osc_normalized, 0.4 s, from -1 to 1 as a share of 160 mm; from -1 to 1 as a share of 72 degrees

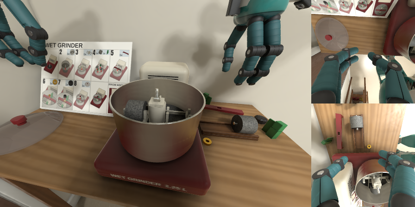R 431 -197 213, -1 -5 -100, -98 18 0, 73, tips 0 -46 145, 12 45 146, -12 45 147. L 438 244 244, 1 0 -100, -21 -98 0, 22, tips 0 20 146, 12 -19 147, -12 -19 146. Base. Head -2 32. Camera 197 -4 276, 85 -4 -53, -4 -100 0

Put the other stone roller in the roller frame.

[0.028, -0.513, -0.186, -0.068, 0.016, 0.001, -0.17, 0.000, 0.000, 0.000, 0.000, 0.000, 0.000, 0.000, 0.000, 0.000, 0.000, 0.000, 0.000, 0.000, 0.000, 0.000, 0.66, 0.000, 0.000, 0.000, 0.000, 0.000, 0.000, 0.000, 0.000, 0.000, 0.000, 0.000, 0.000, 0.000, 0.000]
